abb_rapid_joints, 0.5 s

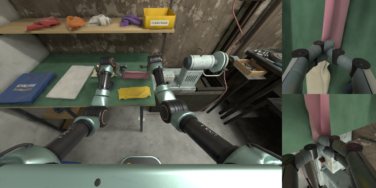R joints 51 -17 53 -15 -69 11, 773 -68 873, 58 4 -81, 81 -2 58, 0, tips 0 -15 142, 12 -10 141, -12 -3 143. L joints 45 -5 67 6 -75 3, 762 156 876, 59 -18 -79, -81 -6 -59, 0, tips 0 2 144, 12 2 146, -12 -8 144. Torso joints 631. Base. Head 0 52. Camera 131 1 1385, 62 0 -79, 0 -100 0
T_ROB_R: MoveAbsJ [50.9,-17.4,53.3,-15.3,-69.4,11.3], vmax, fine, tool0;
T_ROB_R: g_MoveTo 0.0;
T_ROB_R: Set_thumb [0.0,-15.5,142.1];
T_ROB_R: Set_index [11.5,-10.1,141.3];
T_ROB_R: Set_middle [-11.5,-3.4,142.8];
T_ROB_L: MoveAbsJ [44.9,-4.8,66.7,5.9,-74.7,2.5], vmax, fine, tool0;
T_ROB_L: g_MoveTo 0.0;
T_ROB_L: Set_thumb [0.0,1.8,143.9];
T_ROB_L: Set_index [11.5,1.5,145.7];
T_ROB_L: Set_middle [-11.5,-7.9,144.2];
Set_torso [630.6];
Set_base [0.0,0.0,0.0];
Set_head [0.1,51.6];

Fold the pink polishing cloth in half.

T_ROB_R: MoveAbsJ [48.0,-16.6,57.1,-11.9,-70.3,9.6], vmax, fine, tool0;
T_ROB_R: Set_thumb [0.0,-5.4,137.7];
T_ROB_R: Set_index [11.5,-14.3,138.3];
T_ROB_R: Set_middle [-11.5,-11.1,138.5];
T_ROB_L: MoveAbsJ [42.7,-5.1,68.5,5.1,-75.0,2.4], vmax, fine, tool0;
T_ROB_L: g_MoveTo 0.2;
T_ROB_L: Set_thumb [0.0,-15.5,133.3];
T_ROB_L: Set_index [11.5,16.0,137.8];
T_ROB_L: Set_middle [-11.5,2.3,139.5];
Set_base [0.1,0.0,0.0];
